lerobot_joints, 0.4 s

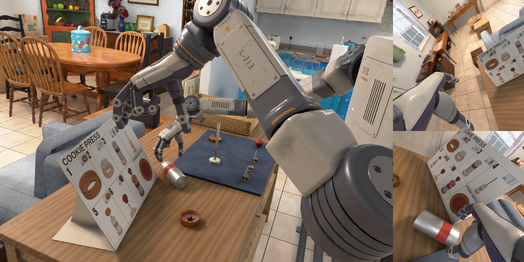R joints 39 35 -25 53 73 -62 -47, 642 -359 90, -6 8 -99, 81 59 0, 75, tips 15 1 124, 24 92 126, 6 92 126, -10 40 66, -21 39 60. L joints 77 44 -52 106 57 -97 48, 591 208 450, 0 0 -100, -100 0 0, 96, tips 15 12 123, 23 -106 124, 6 -106 125, -10 -40 67, -22 -39 60. Torso joints 791. Base. Camera 483 718 656, 5 -92 -38, -99 -9 8
{"right_j1.pos": 38.8, "right_j2.pos": 35.1, "right_j3.pos": -25.0, "right_j4.pos": 53.2, "right_j5.pos": 72.8, "right_j6.pos": -61.9, "right_j7.pos": -46.8, "right_grip.pos": 79, "right_thumb_x.pos": 15.0, "right_thumb_y.pos": 1.4, "right_thumb_z.pos": 124.2, "right_index_x.pos": 24.0, "right_index_y.pos": 91.7, "right_index_z.pos": 125.6, "right_middle_x.pos": 6.2, "right_middle_y.pos": 92.0, "right_middle_z.pos": 125.6, "right_ring_x.pos": -9.6, "right_ring_y.pos": 40.3, "right_ring_z.pos": 65.7, "right_little_x.pos": -21.0, "right_little_y.pos": 38.7, "right_little_z.pos": 59.5, "left_j1.pos": 76.6, "left_j2.pos": 43.6, "left_j3.pos": -51.8, "left_j4.pos": 105.5, "left_j5.pos": 56.8, "left_j6.pos": -97.4, "left_j7.pos": 47.7, "left_grip.pos": 100, "left_thumb_x.pos": 15.2, "left_thumb_y.pos": 12.3, "left_thumb_z.pos": 123.0, "left_index_x.pos": 23.2, "left_index_y.pos": -105.5, "left_index_z.pos": 124.3, "left_middle_x.pos": 5.9, "left_middle_y.pos": -106.2, "left_middle_z.pos": 125.3, "left_ring_x.pos": -10.3, "left_ring_y.pos": -39.9, "left_ring_z.pos": 66.6, "left_little_x.pos": -21.6, "left_little_y.pos": -38.7, "left_little_z.pos": 59.5, "t1.pos": 791.3, "forward.pos": 0.0, "left.pos": 0.0, "turn_left.pos": 0.0}

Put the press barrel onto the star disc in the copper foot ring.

{"right_j1.pos": 38.7, "right_j2.pos": 33.9, "right_j3.pos": -25.0, "right_j4.pos": 50.7, "right_j5.pos": 72.9, "right_j6.pos": -60.7, "right_j7.pos": -48.8, "right_grip.pos": 69, "right_thumb_x.pos": 15.0, "right_thumb_y.pos": 6.4, "right_thumb_z.pos": 124.2, "right_index_x.pos": 24.0, "right_index_y.pos": 86.8, "right_index_z.pos": 125.6, "right_middle_x.pos": 6.2, "right_middle_y.pos": 87.0, "right_middle_z.pos": 125.6, "right_ring_x.pos": -9.7, "right_ring_y.pos": 40.3, "right_ring_z.pos": 65.7, "right_little_x.pos": -20.8, "right_little_y.pos": 38.7, "right_little_z.pos": 59.7, "left_j1.pos": 76.6, "left_j2.pos": 43.5, "left_j3.pos": -51.8, "left_j4.pos": 105.5, "left_j5.pos": 56.8, "left_j6.pos": -97.4, "left_j7.pos": 47.7, "left_grip.pos": 100, "left_thumb_x.pos": 15.1, "left_thumb_y.pos": 12.0, "left_thumb_z.pos": 123.1, "left_index_x.pos": 23.1, "left_index_y.pos": -105.7, "left_index_z.pos": 124.2, "left_middle_x.pos": 6.0, "left_middle_y.pos": -106.2, "left_middle_z.pos": 125.3, "left_ring_x.pos": -10.5, "left_ring_y.pos": -39.9, "left_ring_z.pos": 67.0, "left_little_x.pos": -20.8, "left_little_y.pos": -38.6, "left_little_z.pos": 59.3, "t1.pos": 791.3, "forward.pos": 0.0, "left.pos": 0.0, "turn_left.pos": 0.0}
